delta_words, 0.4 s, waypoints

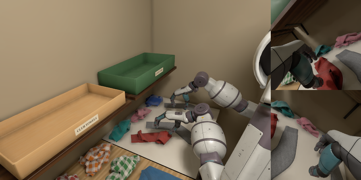R 284 630 1083, -3 100 1, -84 -3 54, 60, tips 21 18 153, 30 98 155, 5 98 154. L 142 646 855, -44 89 13, 85 46 -24, 67, tips 21 -14 153, 30 -102 155, 6 -102 155. Base. Camera 1518, -2 41 91, 100 5 0

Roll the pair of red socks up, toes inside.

R down 1 tipaway 0 close 1t500500500i500500500m500500500 L right 6 down 11 near 5 cw 6 open 2t500502500i500498500m500498500
